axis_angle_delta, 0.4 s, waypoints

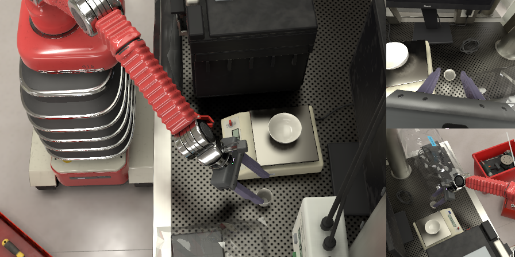R 650 604 99, 17 61 -78, 96 -26 0, 65. Camera 1271 473 1696, -45 -2 -89, 2 100 -4

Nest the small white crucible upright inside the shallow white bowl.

position: 0.5 1.7 -5.3; rotation: -0.14 0.20 -0.97 0.5
